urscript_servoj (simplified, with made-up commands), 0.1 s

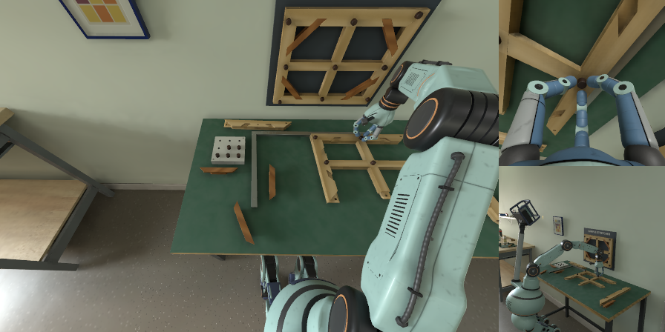R joints 26 41 59 5 70 -27, 557 -269 41, 0 0 -100, 100 0 0, 19, tips 0 -18 146, 15 9 145, -15 8 146. Torso joints 183. Base. Camera 49 211 560, 55 1 -83, 1 -100 0
servoj([0.4454, 0.7185, 1.0302, 0.0837, 1.2222, -0.4720])
rq_move(221)
set_thumb([0.000, -0.018, 0.146])
set_index([0.015, 0.009, 0.145])
set_middle([-0.015, 0.008, 0.146])
set_torso([0.183])
set_base([0.000, 0.000, 0.0000])

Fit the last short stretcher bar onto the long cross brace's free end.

servoj([0.4432, 0.6957, 0.9982, 0.0817, 1.2766, -0.4998])
rq_move(190)
set_thumb([0.000, -0.030, 0.147])
set_index([0.026, 0.014, 0.146])
set_middle([-0.026, 0.015, 0.146])
set_base([0.000, 0.000, -0.0001])
